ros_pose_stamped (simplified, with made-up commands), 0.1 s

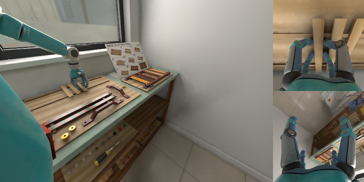R 444 -61 394, 0 0 -100, 0 100 0, 126, tips 0 -73 123, 72 0 123, 0 72 123, -72 0 123. L 298 707 28, -1 0 -100, -70 -71 1, 40, tips 0 26 123, 27 0 123, 0 -27 124, -26 0 124. Base. Head 42 32. Camera 143 60 331, 63 57 -53, 67 -74 0
right_pose: {position: {x: 0.4442, y: -0.0611, z: 0.3942}, orientation: {x: 0.000, y: -1.000, z: 0.000, w: 0.001}}
right_gripper: {position: 0.1261}
right_thumb: {thumb_x: 0.0000, thumb_y: -0.0726, thumb_z: 0.1232}
right_index: {index_x: 0.0724, index_y: 0.0000, index_z: 0.1233}
right_middle: {middle_x: 0.0000, middle_y: 0.0724, middle_z: 0.1233}
right_ring: {ring_x: -0.0724, ring_y: 0.0000, ring_z: 0.1233}
left_pose: {position: {x: 0.2985, y: 0.7075, z: 0.0276}, orientation: {x: 0.926, y: -0.378, z: -0.007, w: 0.003}}
left_gripper: {position: 0.0399}
left_thumb: {thumb_x: 0.0000, thumb_y: 0.0263, thumb_z: 0.1233}
left_index: {index_x: 0.0267, index_y: 0.0000, index_z: 0.1234}
left_middle: {middle_x: 0.0000, middle_y: -0.0270, middle_z: 0.1237}
left_ring: {ring_x: -0.0263, ring_y: 0.0000, ring_z: 0.1239}
base: {forward: 0.0000, left: 0.0000, turn_left: 0.000}
head: {pan: 0.731, tilt: 0.556}

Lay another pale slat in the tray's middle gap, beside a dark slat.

right_pose: {position: {x: 0.4441, y: -0.0611, z: 0.3942}, orientation: {x: 0.000, y: -1.000, z: 0.000, w: 0.000}}
left_pose: {position: {x: 0.2984, y: 0.7075, z: 0.0276}, orientation: {x: 0.926, y: -0.378, z: -0.007, w: 0.003}}
left_gripper: {position: 0.0212}
left_thumb: {thumb_x: 0.0000, thumb_y: 0.0213, thumb_z: 0.1233}
left_index: {index_x: 0.0207, index_y: 0.0000, index_z: 0.1234}
left_middle: {middle_x: 0.0000, middle_y: -0.0210, middle_z: 0.1237}
left_ring: {ring_x: -0.0193, ring_y: 0.0000, ring_z: 0.1239}
